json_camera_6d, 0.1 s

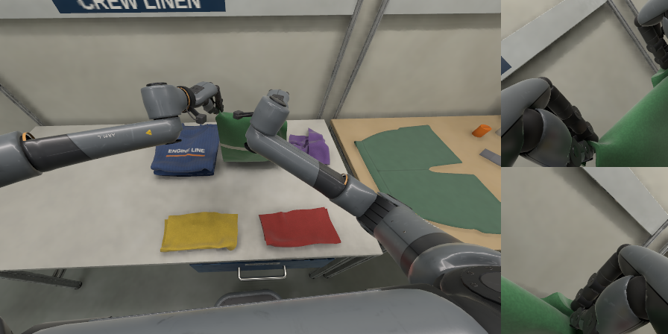R 77 -184 644, 11 21 97, 25 -95 18, 0, tips 18 37 123, 24 51 125, 6 53 126, -13 48 121. L -107 -192 624, 20 25 95, -41 90 -15, 0, tips 12 -40 123, 24 -51 125, 6 -56 127, -13 -48 122. Base. Head -5 52. Camera 1536, 0 -61 -79
{"right": {"position": [0.077, -0.184, 0.644], "rotation": [-0.962, -0.224, 0.157, 0.251, -0.952, 0.176], "gripper": 0.000, "thumb": [0.018, 0.037, 0.123], "index": [0.024, 0.051, 0.125], "middle": [0.006, 0.053, 0.126], "ring": [-0.013, 0.048, 0.121]}, "left": {"position": [-0.107, -0.192, 0.624], "rotation": [0.891, 0.355, -0.285, -0.406, 0.902, -0.147], "gripper": 0.000, "thumb": [0.012, -0.040, 0.123], "index": [0.024, -0.051, 0.125], "middle": [0.006, -0.056, 0.127], "ring": [-0.013, -0.048, 0.122]}, "base": [0.000, 0.000, 0.000], "head": [-0.086, 0.909]}

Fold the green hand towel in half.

{"right": {"position": [0.078, -0.161, 0.636], "rotation": [-0.962, -0.220, 0.163, 0.251, -0.947, 0.201], "gripper": 0.000, "thumb": [0.023, 0.077, 0.101], "index": [0.022, 0.024, 0.111], "middle": [0.006, 0.038, 0.117], "ring": [-0.013, 0.048, 0.121]}, "left": {"position": [-0.107, -0.169, 0.615], "rotation": [0.891, 0.359, -0.279, -0.414, 0.895, -0.168], "gripper": 0.000, "thumb": [0.022, -0.080, 0.100], "index": [0.022, -0.025, 0.111], "middle": [0.006, -0.039, 0.118], "ring": [-0.013, -0.048, 0.121]}, "base": [0.000, 0.000, 0.000], "head": [-0.086, 0.908]}
